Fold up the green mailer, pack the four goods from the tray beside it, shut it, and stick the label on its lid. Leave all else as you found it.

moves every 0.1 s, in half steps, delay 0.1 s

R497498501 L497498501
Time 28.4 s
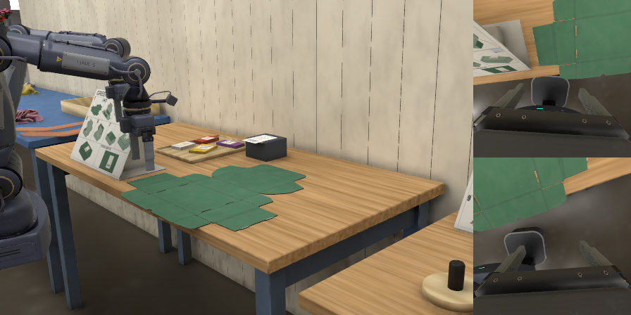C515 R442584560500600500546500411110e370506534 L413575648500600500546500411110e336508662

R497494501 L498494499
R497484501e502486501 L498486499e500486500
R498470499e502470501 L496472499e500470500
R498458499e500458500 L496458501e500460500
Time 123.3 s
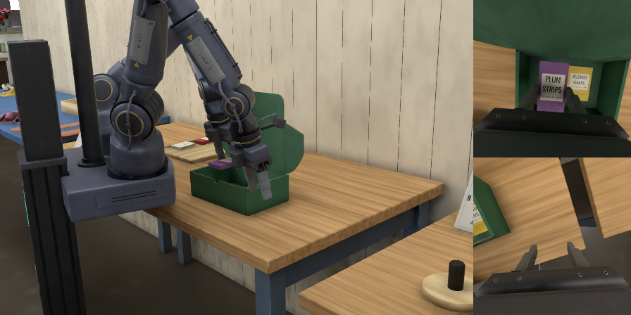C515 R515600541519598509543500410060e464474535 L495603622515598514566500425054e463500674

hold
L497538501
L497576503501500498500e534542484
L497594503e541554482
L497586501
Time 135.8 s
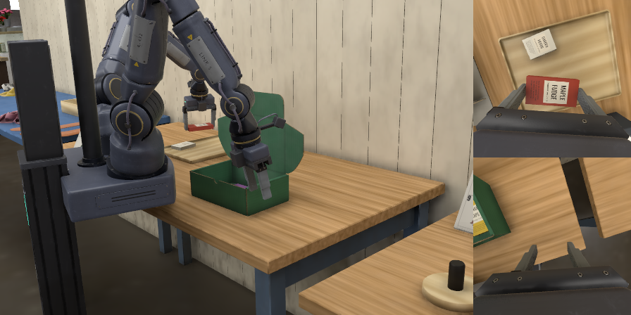C515 R515599541519598509543500410060e464474535 L463602743495598521596499528099e413490711

L492500393497534501500
L492500393500534500500
L490498390500534500500
L490498390500534500500e496482478
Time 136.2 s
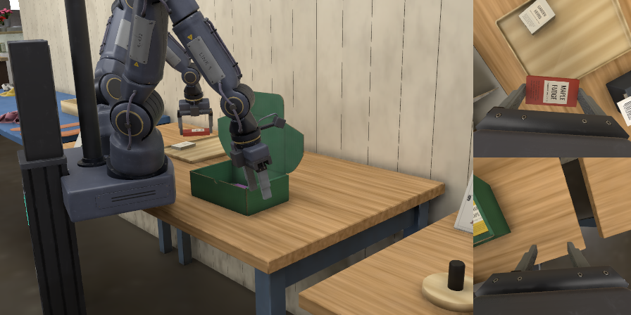C515 R515599541519598509543500410060e464474535 L462602720500598522600499503099e412484704

L490498392500534500500
L490500390499536502500
L490498390497536501500
L490498390498534499500
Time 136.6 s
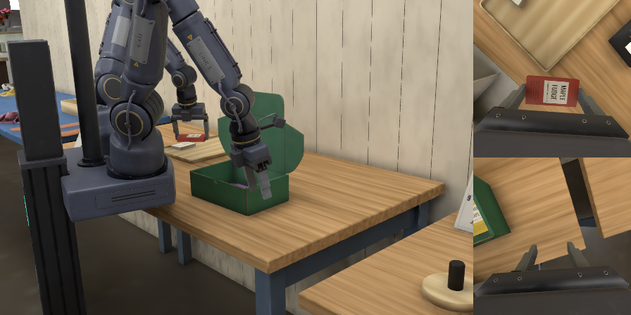C515 R515600541519598509543500410060e464474535 L460602696505598521597500476099e414481700

L490498390500534500500
L491500388500534500500
L497500390500534500500
L513500393498530499500e567514481
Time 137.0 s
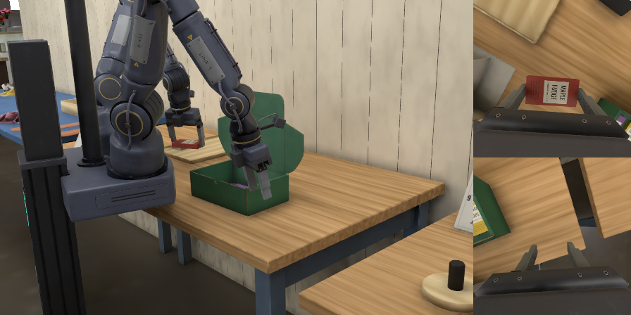C515 R515600541519598509543500410060e464474535 L459602673511597520588500453099e422480695

L530502396497524501500
L548502406499518502500
L561502412500514500500
L566502416498512499500
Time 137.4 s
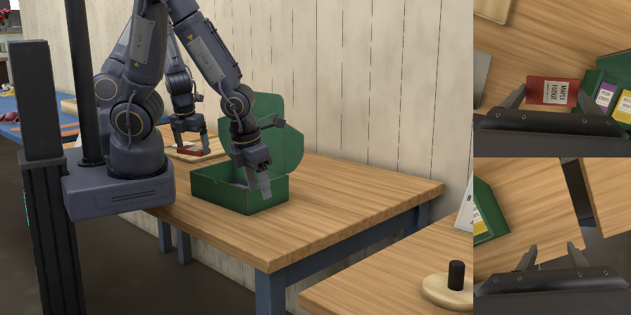C515 R515600541519598509543500410060e464474535 L469602652512598518580501440099e440486688

L568500417498510499500
L571500415499510497500e568536456
L570502417501512498500
L569502419500512500500
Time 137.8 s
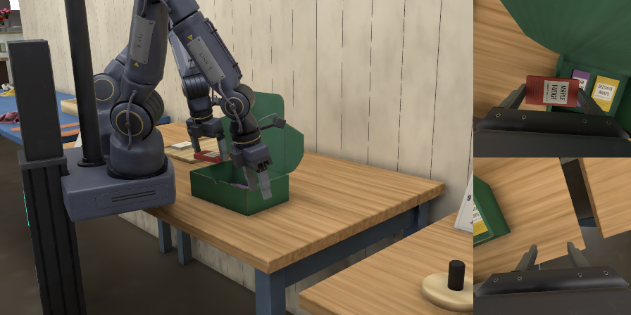C515 R515600541519598509543500410060e464474535 L484603634514598517575500434099e455493678

L570500417500510500500
L569500419499510497500
L567502418499512497500e544542447
L567502418499512497500e542546446
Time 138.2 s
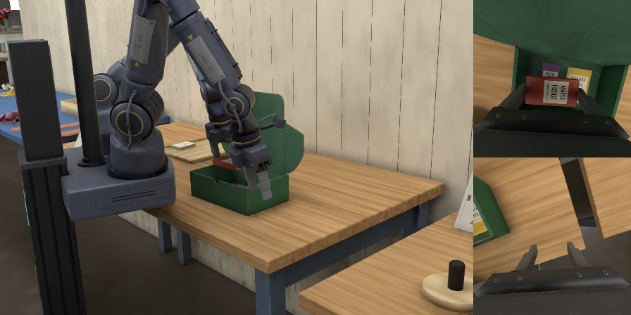C515 R515600540519598509543500410060e464474535 L500604616515598515570501428099e466501666

L563500425500510500500e534542444
L540498452e520526462
L511498485499502497500
hold
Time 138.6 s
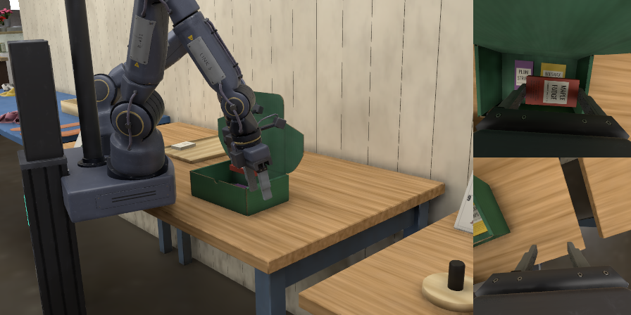C515 R515600540519598509543500410060e464474535 L509604606515598515566501425099e471507658

hold
hold
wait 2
L497498503
hold
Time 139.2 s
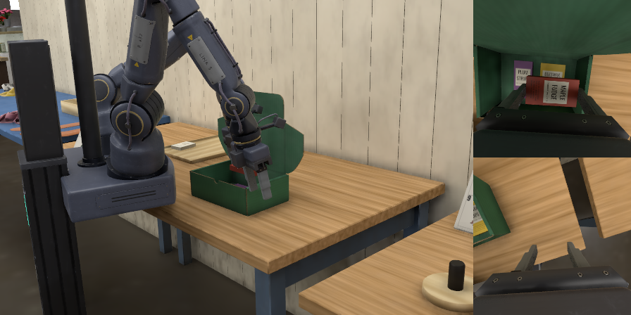C515 R515600541519598509543500410060e464474535 L509604606516598514566500425099e470506659

hold
hold
L499530502
L502560501
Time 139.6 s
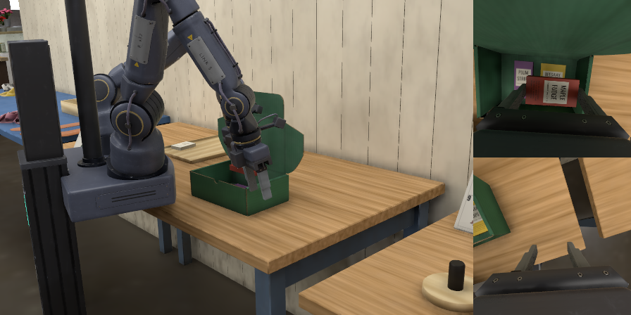C515 R515600541519598509543500410060e464474535 L509606606516598514566500425099e471508658

L502574501
L499570502500500500500e523544488
L497550501
L497528501
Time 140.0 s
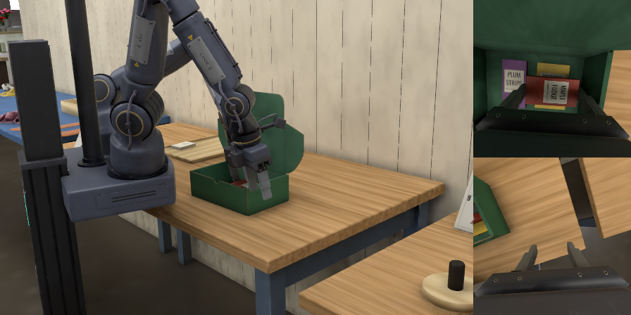C515 R515600541519598509543500410060e464474535 L510621606515598514567501425099e476516655

L497514501
L496514501500500500510
L497508501500500500508
hold
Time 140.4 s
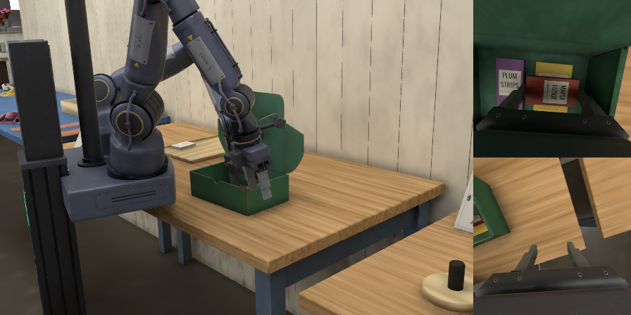C515 R515600541519598509543500410060e464474535 L509623606516598514567500425099e476517655

hold
hold
hold
hold
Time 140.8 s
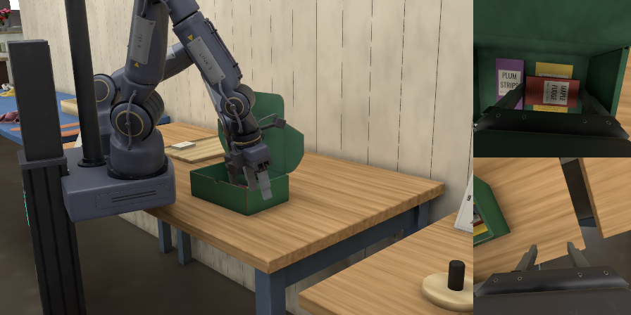C515 R515600541519598509543500410060e464474535 L509624607515598515567501425109e476518655

hold
L498498499
hold
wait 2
L497452501
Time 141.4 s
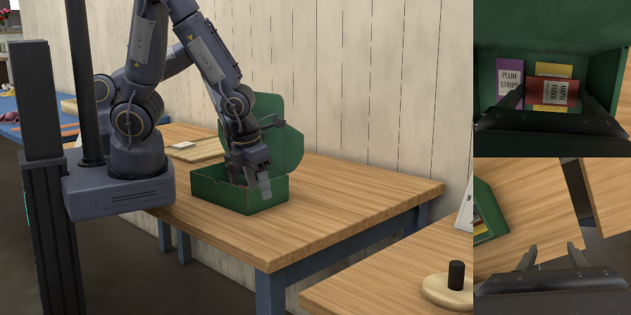C515 R515600541519598509543500410060e464474535 L509624606515598515567501425107e476518654

L495406503498500499494
L485390514e465438537
L471402531e462442547
L451438556502498501500e457446556
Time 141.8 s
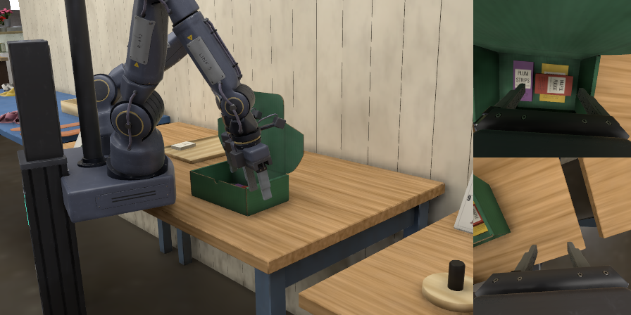C515 R515600541519598509543500410060e464474535 L507604609516598514566500425103e469505662

L434468576502498501494e453450563
L427492584e452458565
L422498589500498500494e448460565
L421502591
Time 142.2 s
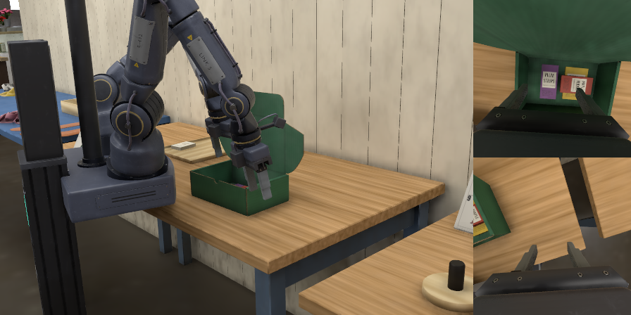C515 R515600541519598509543500410060e464474535 L492600626516598514567500426091e458495675

L422502589499498502494
L422504587
L426502584502498501494e434472551
L424502587e428474551
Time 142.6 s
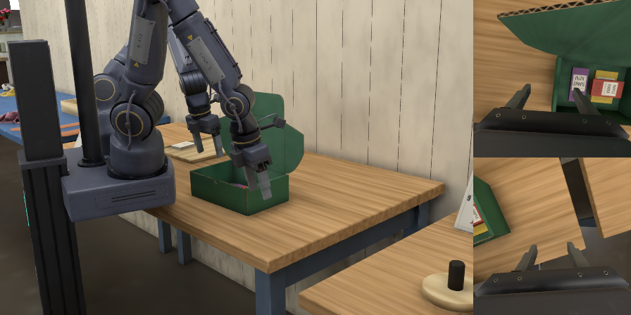C515 R515600541519598509543500410060e464474535 L476600645516598514568500427079e444488687

L424502587500498500494
L430502591
L437502593499498502494
L450500600
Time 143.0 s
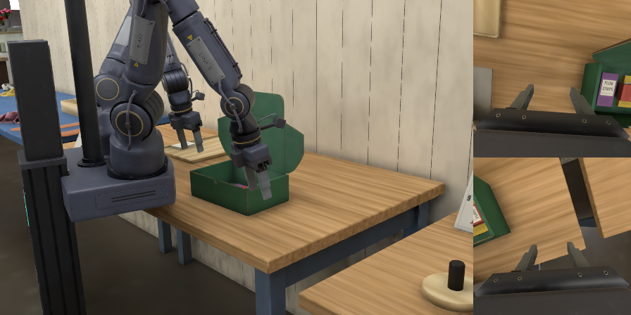C515 R515600541519598509543500410060e464474535 L461601664515598514569499428067e425482695

L465500606502498501500
L484500610
L501498611
L513496613500498500500
